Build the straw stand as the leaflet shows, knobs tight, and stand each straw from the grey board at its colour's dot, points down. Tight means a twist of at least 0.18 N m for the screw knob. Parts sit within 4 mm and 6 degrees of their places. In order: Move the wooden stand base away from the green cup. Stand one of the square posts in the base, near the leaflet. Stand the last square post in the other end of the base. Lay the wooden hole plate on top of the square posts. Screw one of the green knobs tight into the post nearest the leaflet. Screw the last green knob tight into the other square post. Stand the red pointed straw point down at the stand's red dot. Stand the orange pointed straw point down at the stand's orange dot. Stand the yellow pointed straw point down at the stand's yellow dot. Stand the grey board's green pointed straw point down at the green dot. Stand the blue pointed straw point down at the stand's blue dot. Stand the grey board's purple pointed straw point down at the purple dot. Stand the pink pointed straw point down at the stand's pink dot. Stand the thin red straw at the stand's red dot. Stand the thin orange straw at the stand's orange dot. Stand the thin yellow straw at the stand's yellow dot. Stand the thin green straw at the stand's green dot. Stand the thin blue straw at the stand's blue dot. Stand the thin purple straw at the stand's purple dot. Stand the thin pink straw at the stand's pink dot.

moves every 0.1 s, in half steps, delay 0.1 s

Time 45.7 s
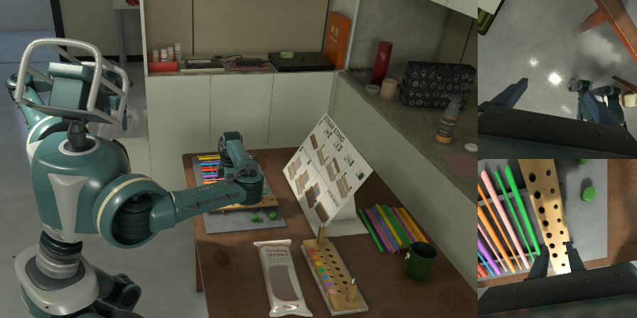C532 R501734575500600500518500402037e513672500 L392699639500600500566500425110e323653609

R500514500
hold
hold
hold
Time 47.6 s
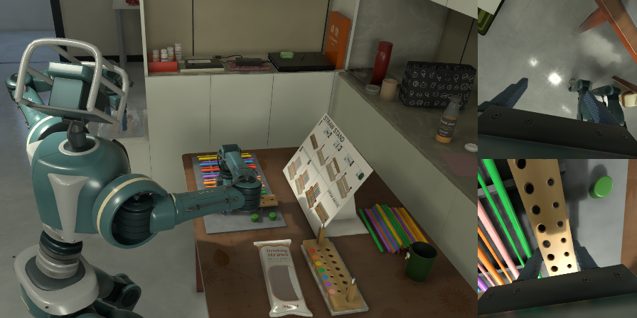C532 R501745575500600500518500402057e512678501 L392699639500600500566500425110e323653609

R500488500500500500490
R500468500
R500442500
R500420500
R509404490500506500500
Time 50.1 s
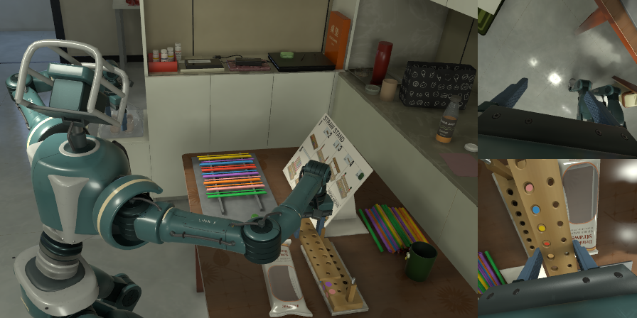C532 R559716503500600500402500481057e519666440 L392699639500600500566500425110e323653609

R500502500
hold
hold
hold
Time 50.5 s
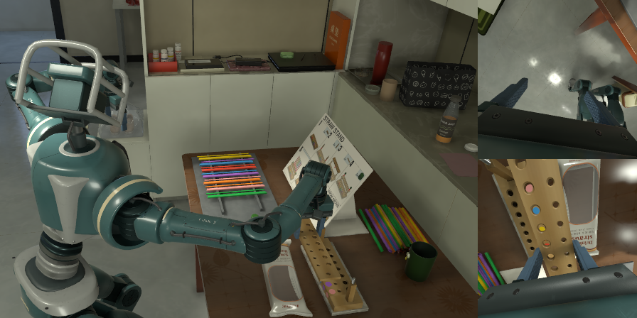C532 R560716503500600500402500481057e519666440 L392699639500600500566500425110e323653609

hold
R523502504
R546504509
R559506512500502500500
R564506512
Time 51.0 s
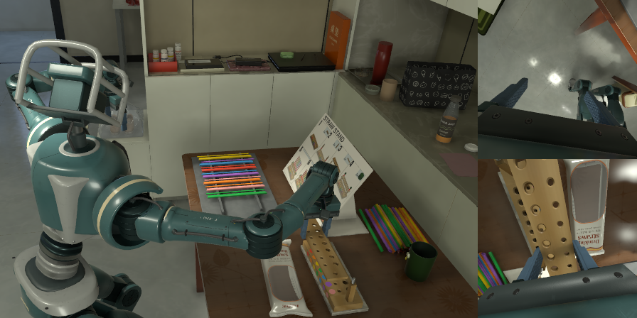C532 R566717505499600500402499481057e520666443 L392699639500600500566500425110e323653609

R560506511
R550506510
R533510505
R516512503
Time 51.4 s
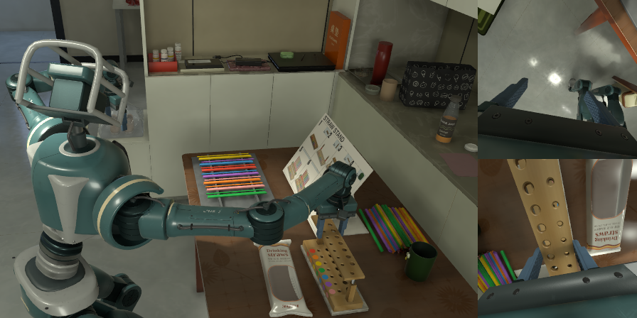C532 R578718507499600500402499482057e522667455 L392699639500600500566500425110e323653609

R506508500
hold
R500500500
hold
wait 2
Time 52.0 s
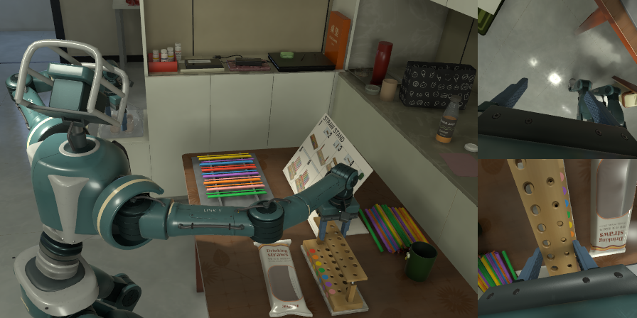C532 R579720507500600500402500482057e522667457 L392699639500600500566500425110e323653609

R500502500
R500508500
R499510501
R499510501
R500510500
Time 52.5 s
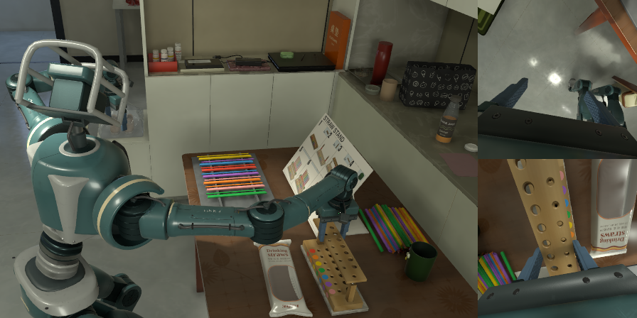C532 R579722507500600500402500482057e523668457 L392699639500600500566500425110e323653609

R501510499
R500510500
R500512500
R499512499
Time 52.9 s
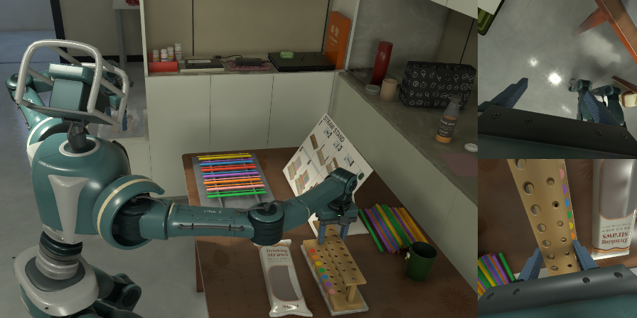C532 R579724507500600500402500482057e523669457 L392699639500600500566500425110e323653609

R500510500
R500510500
R500510500
R500512500
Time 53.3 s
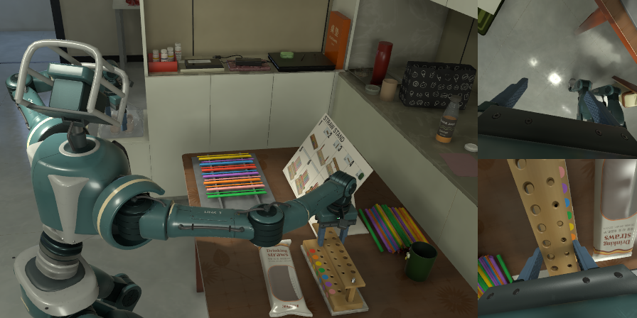C532 R579726507500600500402500482057e523670457 L392699639500600500566500425110e323653609

R500500500
hold
hold
hold
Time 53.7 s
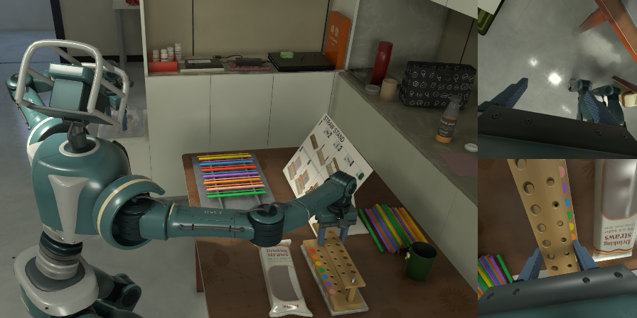C532 R579726507500600500402500482057e523670457 L392699639500600500566500425110e323653609

hold
hold
R500500500500500500515
R499500499500500500509
hold
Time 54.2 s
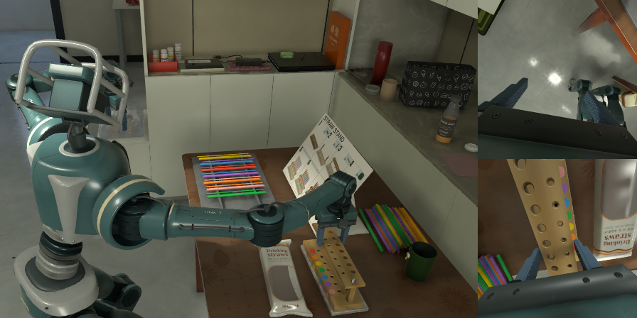C532 R579726507500600500402500482068e523670457 L392699639500600500566500425110e323653609

hold
hold
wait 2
R500478500
R499454504500498500500
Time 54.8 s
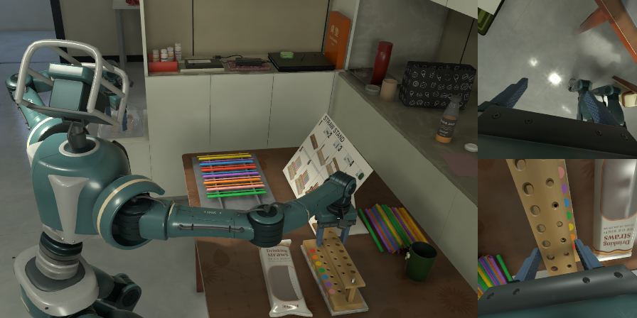C532 R579725507500600500402500482066e522669457 L392699639500600500566500425110e323653609

R484438524500484500500
R469442547500468500500
R452470572500452500500
R438500587500436500500
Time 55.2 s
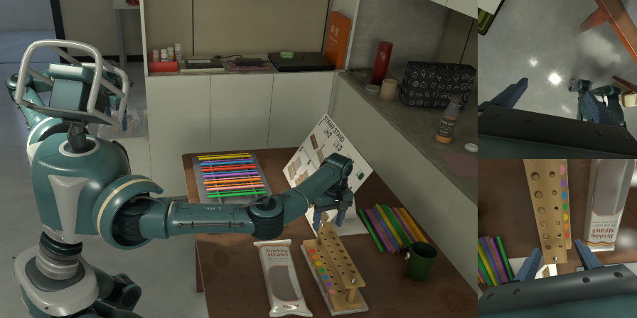C532 R574714514500600500406500465066e522665458 L392699639500600500566500425110e323653609

R437522589500430500500
R441530584500430500500
R442534583500428500500
R445536583500428500500
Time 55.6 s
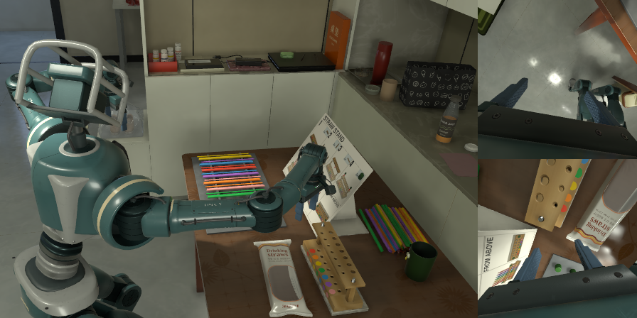C532 R560718533500600500437500422066e523667466 L392699639500600500566500425110e323653609

R442536583500428500500
R445534580500430500500
R449532575500434500500
R453532568500440500500
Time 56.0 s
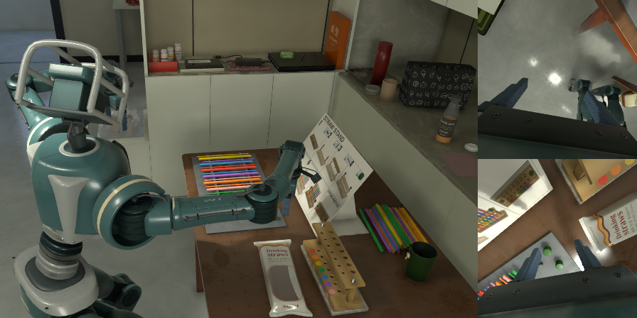C532 R548726551501600500486500401066e521670478 L392699639500600500566500425110e323653609

R463538553501452501500
R475542537501468501500
R487536518500484500500
R495526506
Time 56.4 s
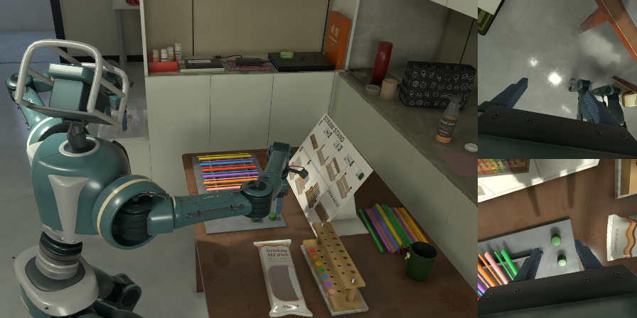C532 R541735561500600500518500402066e518675489 L392699639500600500566500425110e323653609

R500514500
R500504500500500500500
hold
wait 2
R501514501501500501472
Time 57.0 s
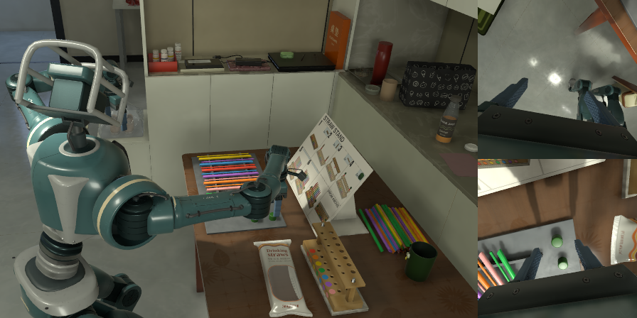C532 R540737561500600500519500402066e518676489 L392699639500600500566500425110e323653609

R501530501500498503500
R500538500
R500536500
R501528499
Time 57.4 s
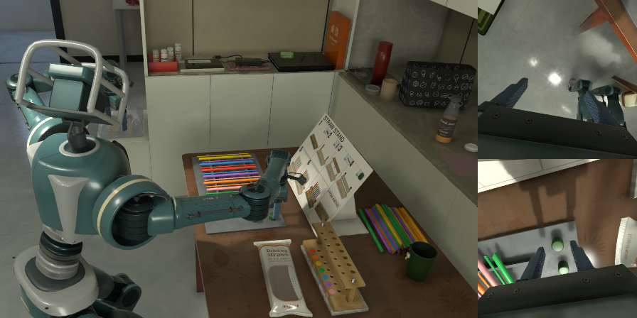C532 R541742562499600500520500402045e517678490 L392699639500600500566500425110e323653609

R500522500
R500512500
hold
hold
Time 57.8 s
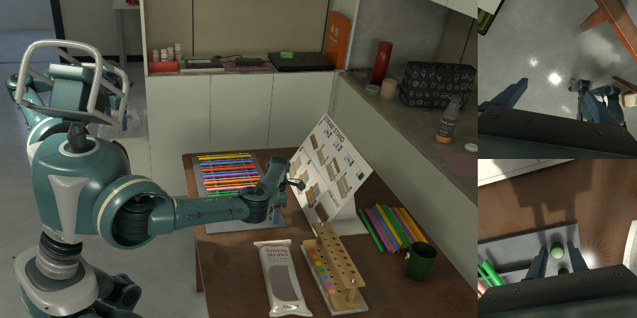C532 R541747562499600500520500402038e517681491 L392699639500600500566500425110e323653609

hold
hold
R500500500501500501462
hold
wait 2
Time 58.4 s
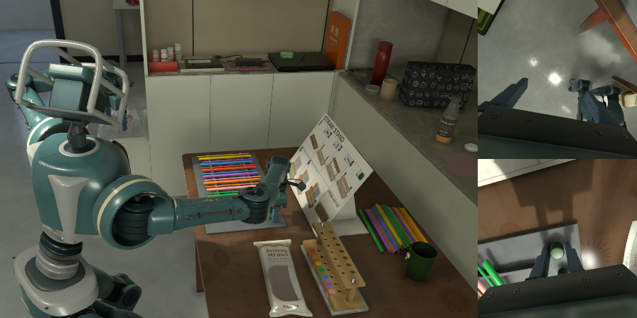C532 R541747561498600501520501402026e517681491 L392699639500600500566500425110e323653609

R500496500
R500480500
R499458501
R500430500
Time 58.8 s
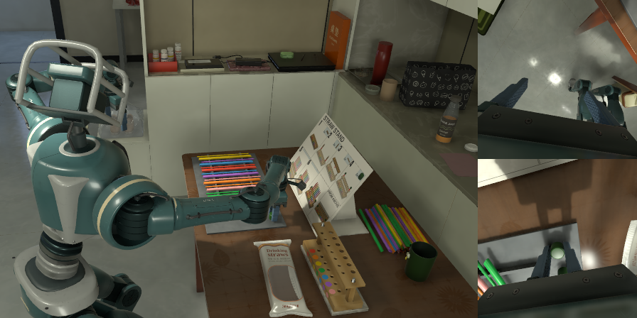C532 R541744562498600501520501402025e517679490 L392699639500600500566500425110e323653609

R503410497
R513396485
R527398470
R549418448
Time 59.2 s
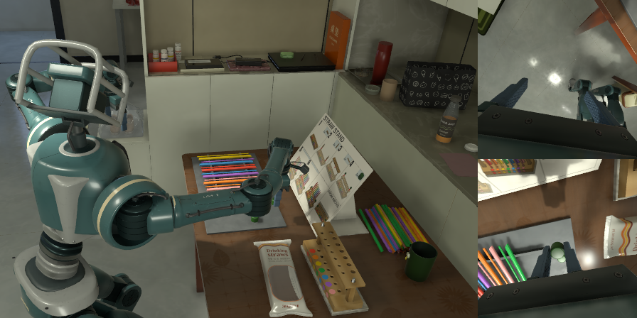C532 R543724559499600501520501402025e519669487 L392699639500600500566500425110e323653609

R568446429499500499500
R580474416
R581492412
R579500415501502499500
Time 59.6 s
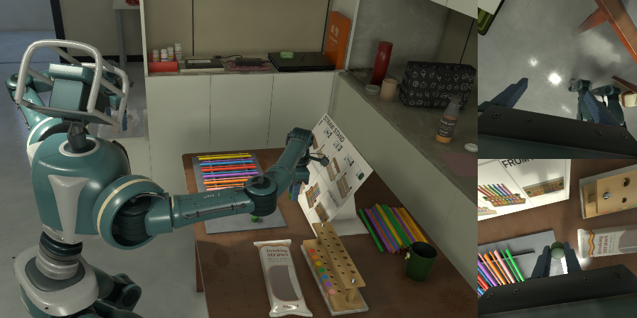C532 R556714546499600500520501402025e521665479 L392699639500600500566500425110e323653609

R572500422
R561502434
R548504449499500499500
R529510470
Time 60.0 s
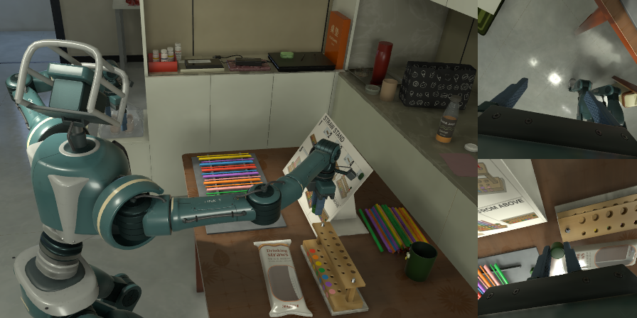C532 R573714528499600501519501402025e522666472 L392699639500600500566500425110e323653609

R513514485
R504510496
R501504499
R500502500
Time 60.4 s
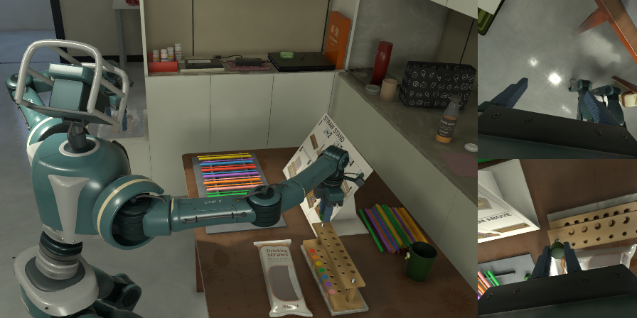C532 R576716525500600501519501402025e522667471 L392699639500600500566500425110e323653609

hold
hold
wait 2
R500502500
R500506500500500497500
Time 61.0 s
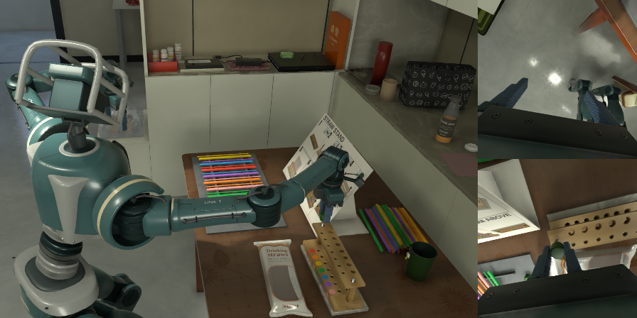C532 R576716525500600501519501402025e522667471 L392699639500600500566500425110e323653609

R500510500
R500510500501500499500
R500510500
R500510500
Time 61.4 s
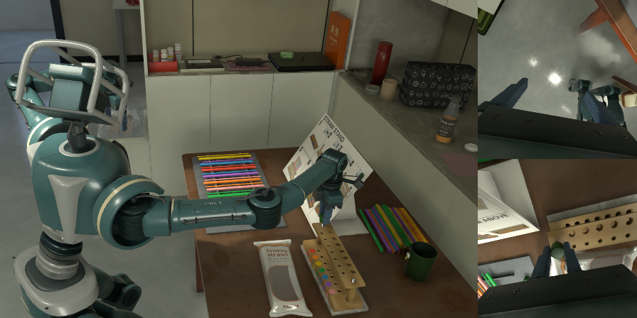C532 R576718525501600501519501402025e522668470 L392699639500600500566500425110e323653609

R500512500
R500512500
R500512500
R500510500e499494499
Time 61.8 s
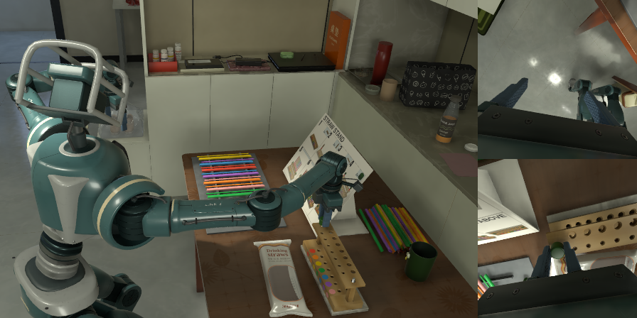C532 R576721525501600501519501402025e522669470 L392699639500600500566500425110e323653609

R500510500e501498501
R500512500e500504497
R500500500
hold
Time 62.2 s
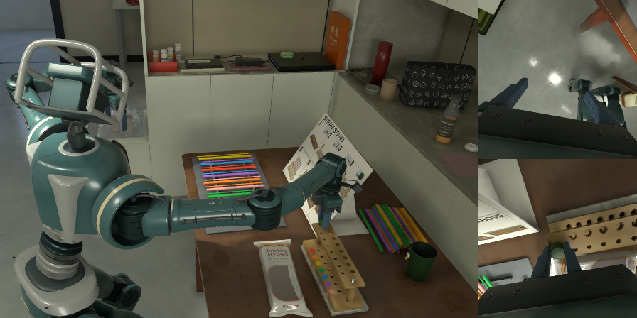C532 R576722525501600501519501402025e522668470 L392699639500600500566500425110e323653609

hold
hold
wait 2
R500500500500514500504
R500500500500532500500
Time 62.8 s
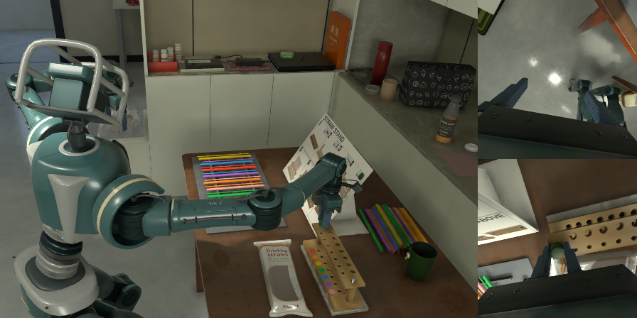C532 R576721525501600501518501402025e522668470 L392699639500600500566500425110e323653609

R500502500500564500500
R500502500500594500500
R501502499503604500500
R501502499503608500500
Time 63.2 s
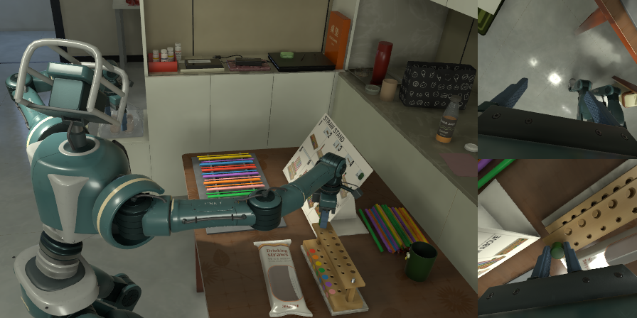C532 R576722525501600501473501404025e522668470 L392699639500600500566500425110e323653609

R500502500501610501500
R500502500501610501500
R499502499501610501500
R499502499503602500500
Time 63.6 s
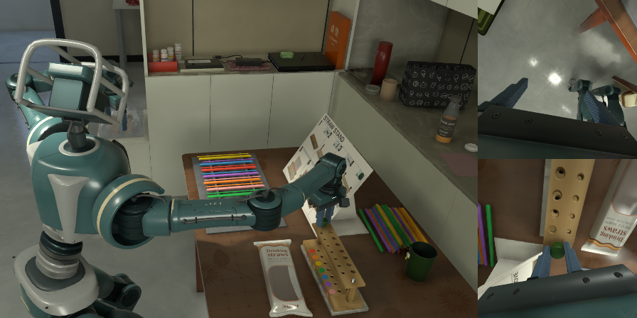C532 R576722525501600501411502454025e522668470 L392699639500600500566500425110e323653609

R500502500501578501500
R500500500501552501500
R500500500500538500500
R500500500500536500500
